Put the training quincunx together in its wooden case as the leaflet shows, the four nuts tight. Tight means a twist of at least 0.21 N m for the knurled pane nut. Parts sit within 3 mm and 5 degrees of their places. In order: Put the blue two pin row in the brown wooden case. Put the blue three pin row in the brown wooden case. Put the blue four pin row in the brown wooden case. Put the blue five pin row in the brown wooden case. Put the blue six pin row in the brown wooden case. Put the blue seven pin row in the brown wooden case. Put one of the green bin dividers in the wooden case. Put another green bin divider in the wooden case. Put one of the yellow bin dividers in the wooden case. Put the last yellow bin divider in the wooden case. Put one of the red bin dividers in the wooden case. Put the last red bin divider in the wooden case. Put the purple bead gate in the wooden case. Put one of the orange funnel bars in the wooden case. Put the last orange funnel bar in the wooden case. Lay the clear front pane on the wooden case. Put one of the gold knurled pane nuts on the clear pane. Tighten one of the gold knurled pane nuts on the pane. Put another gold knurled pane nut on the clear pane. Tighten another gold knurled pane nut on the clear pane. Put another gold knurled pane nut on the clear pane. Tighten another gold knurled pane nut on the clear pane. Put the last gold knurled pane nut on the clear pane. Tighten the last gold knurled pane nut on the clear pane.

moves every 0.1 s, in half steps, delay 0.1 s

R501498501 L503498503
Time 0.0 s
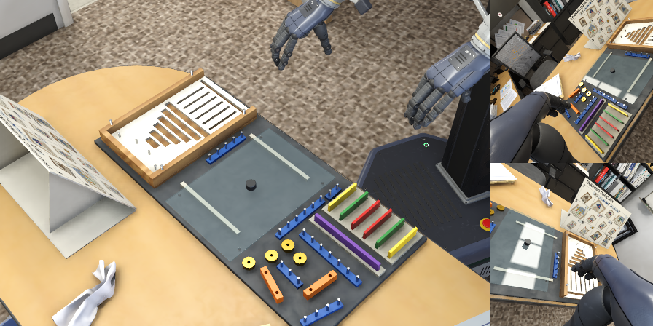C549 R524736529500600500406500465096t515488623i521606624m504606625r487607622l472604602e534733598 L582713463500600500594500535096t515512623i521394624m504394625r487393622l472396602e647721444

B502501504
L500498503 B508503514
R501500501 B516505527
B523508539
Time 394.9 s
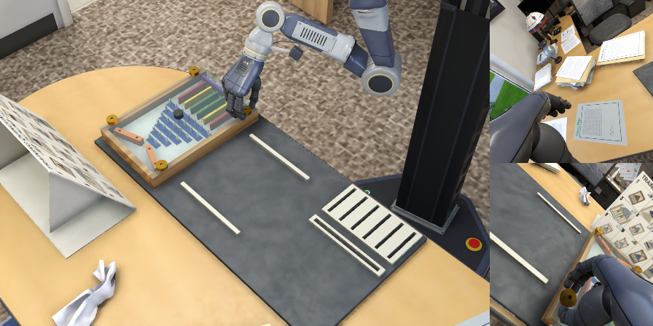C549 R490780533500600501441500419025t515527624i524567625m507567625r490540566l478539559e572761542 L624694407500600500558500582096t515512623i521394624m504394625r487393622l472396602e689703428

R500500503499448499500t500499500i500496500m500495500
R501500501499476499500i500496501m500495500
Rt499502499i500501500m500499499
Rt500510498i499498499m500497498r500500499l501500499
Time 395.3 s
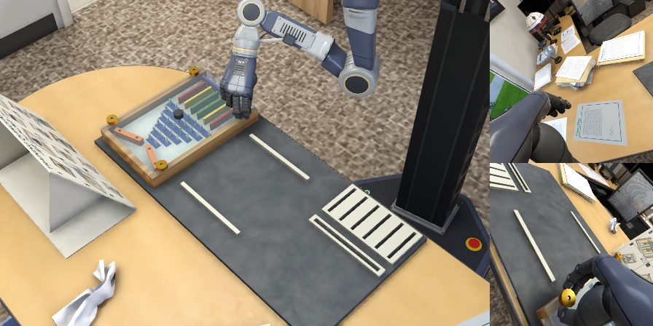C549 R490780533499600500470499405023t516526625i524564626m506563626r490540566l478539559e560763544 L624694407500600500558500582096t515512623i521394624m504394625r487393622l472396602e689703428

Rt501517496i499495498m500494497r500500497l501500497
R501500501500506500500t501514497
R501500501500522500500r500500497l501500497
R501500501501546499500t502514496i499494498m499492497r500500497l501500498
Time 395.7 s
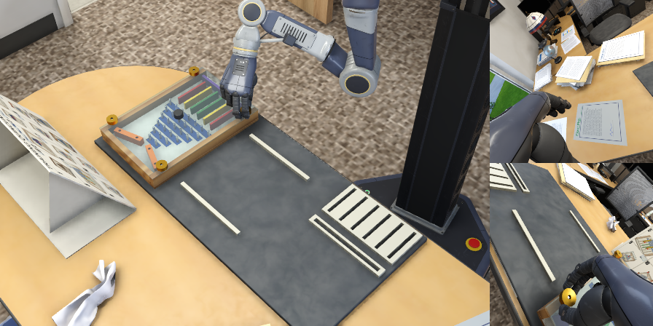C549 R490780533500600500466500406020t515528624i524564625m507564625r490540564l479539557e560763544 L624694407500600500558500582096t515512623i521394624m504394625r487393622l472396602e689703428

R501502501501580499500t502515496l500500498
R501502501500602500500t503517495i499493498m499491497r500500497l500500498e607476481
R501500501500606500500l500500498
R501500501500602500500r499500497l500501498
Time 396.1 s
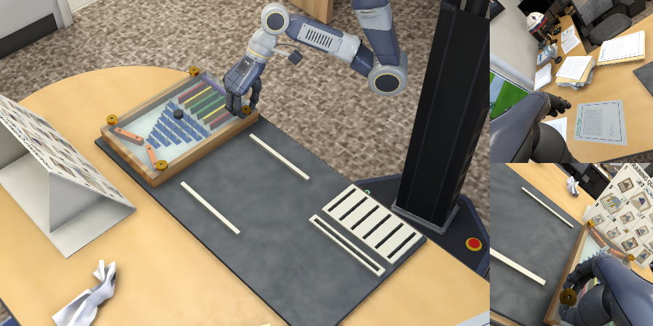C549 R490780533501600500417501444020t515529624i524564625m506563625r491540560l479539554e576760541 L624694407500600500558500582096t515512623i521394624m504394625r487393622l472396602e689702428

R501502501501596501500l500501498e558474492
R501502501501592501500
R500502500500592500500r500501498l500501499
R500502500500594500500
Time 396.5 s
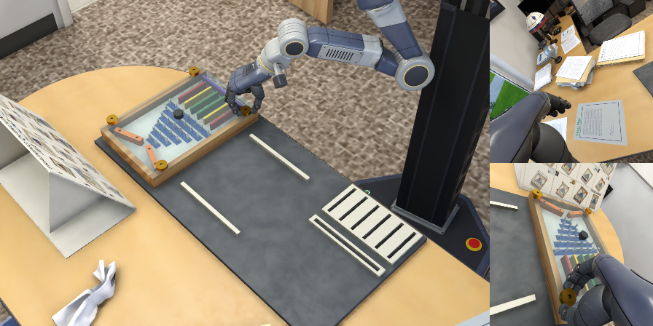C549 R490780533501600500401501513019t515529624i524564625m506564625r490540558l479540552e588755540 L624694407500600500558500582096t515512623i521394624m504394625r487393622l472396602e689702428

R499500501500592500500t502512497i499494498m500493497r500501499
R500500503500574500500t501504499i500498499m500498499r500500501
R500500503501550499500t500499500i500501500m500501500r500499501l500499501
R500500503501512499500t500498500i500503500m500502500
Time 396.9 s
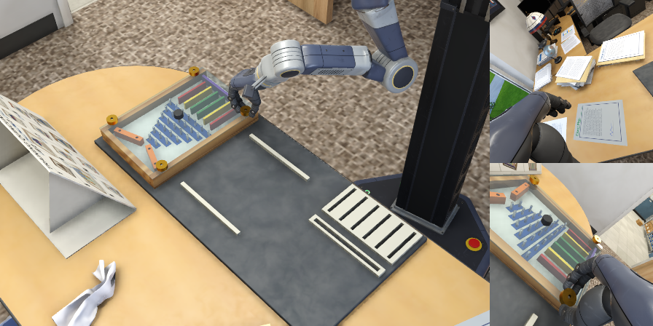C549 R490780532500600499426500567021t515528624i524564625m506564626r490541557l478541552e579759542 L624694407500600500558500582096t515512623i521394624m504394625r487393622l472396602e689703428

R500500503500472500500t500497500i500504500m500503500
R501500501499436499500t501497500i500505500m500504500e564478478
R501500501499414499500t500496500m500505500r500500502l501499502
R501500504500408500500i500503500m500504500r500501505l501498503
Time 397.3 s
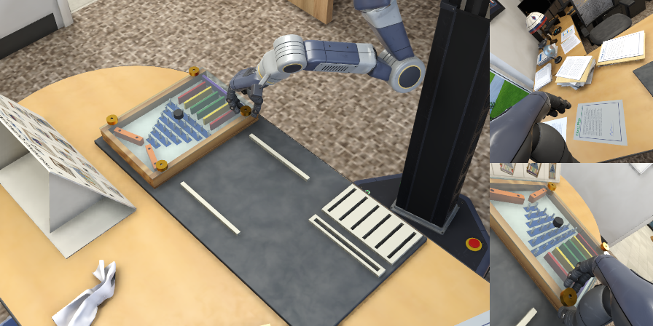C549 R490780532501600499410502543029t515525624i524569625m506568625r490540558l478540552e583757540 L625694407500600500558500582096t515512623i521394624m504394625r487393622l472396602e689703428

R498500504500408503500l501499505
R498500504500408503500r500499503
R498498504499406501500m501501500r500499503
R499498501499402501500t500505500i499496500m501495500r500500503l500500503
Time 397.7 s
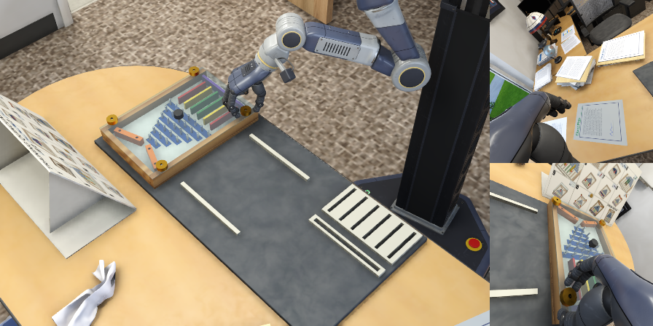C549 R490780533501600501403501474034t515523624i524571625m506571625r490540563l479539557e587755540 L625694407500600500558500582096t515512623i521394624m504394625r487393622l472396602e689702428

R499500501499398501500
R500500503499404499500t500505500m500495500
R501498501499428499500t500504500i500496500m500495500
R501500501499456499500t500504500m500495500
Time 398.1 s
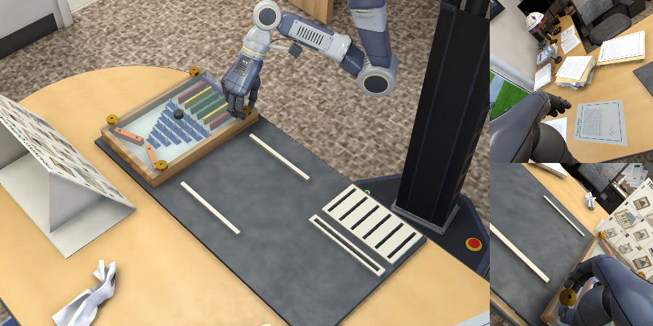C549 R490780533500600500444500417024t515527624i523567625m507566625r490540566l479539560e570761542 L624694407500600500558500582096t515512623i521394624m504394625r487393622l472396602e689703428

R501500501499480499500t500499500i500496501m500499500
Rt500503499i500499500m500498499
Rt500510498i499497499m499495498r500500498l500501498
Rt501516496i499494498m499492497r500500497l501500497
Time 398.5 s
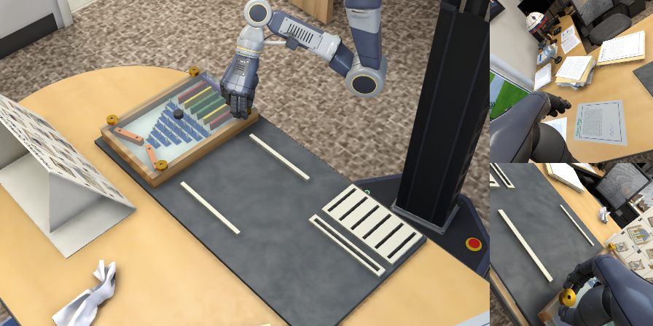C549 R490780533500600500456500410022t515528624i524566626m506565626r490540566l479539560e564762543 L624694407500600500558500582096t515512623i521394624m504394625r487393622l472396602e689703428

R501500501500504500500t502524492i499489497m499488495l501500497
R503500500500516500500t503530488i498485495m500484493r500500497l501501497
R503500500500530500500t503523491i498489496m500488494r500500497l501500497
R501500499500540500500t504525490i498488496m500487494l500500498
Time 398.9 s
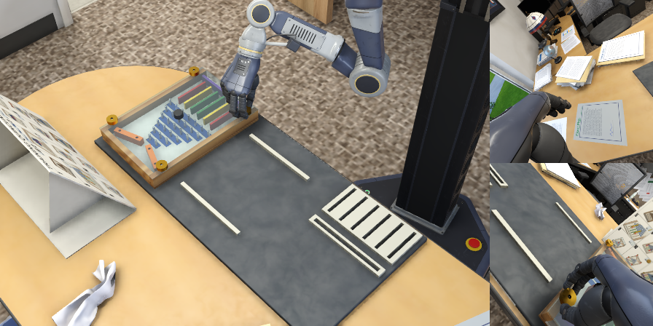C549 R490780533500600500448500414018t514531624i524564625m506564625r490540562l479540556e566762543 L624694407500600500558500582096t515512623i521394624m504394625r487393622l472396602e689703428

R501500499500550500500t505528488i498487495m499485493r500500497l500500498e551488487
R501500501500564500500t506532486i498486495m499484493l500500498
R501500501500574500500t507533485i498485494m499483492r500501497l500501498
R500500500500578500500l500501498
